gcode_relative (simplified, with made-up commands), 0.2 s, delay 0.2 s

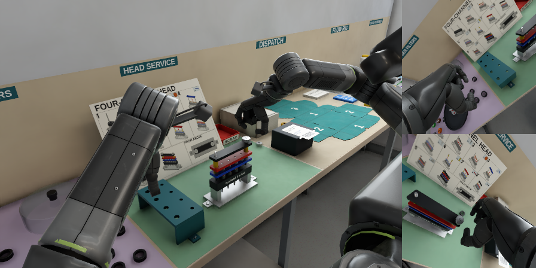R 504 -121 1023, 0 0 -100, 100 -2 0, 21, tips 17 22 106, 17 72 107, 6 43 75, -10 40 66, -21 39 60. L 442 269 1053, 0 0 -100, -99 17 0, 16, tips 17 -25 106, 17 -69 107, 6 -43 74, -10 -41 66, -22 -39 60. Base. Camera 3 489 1390, 70 -58 -43, -65 -76 -4

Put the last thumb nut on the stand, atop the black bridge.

T1 G91 G1 X23.0 Y-37.4 Z-20.1 A0.1 B-0.1 C-0.7 S21.1
T2 G91 G1 X0.0 Y0.0 Z0.0 A0.0 B0.0 C0.0 S16.2
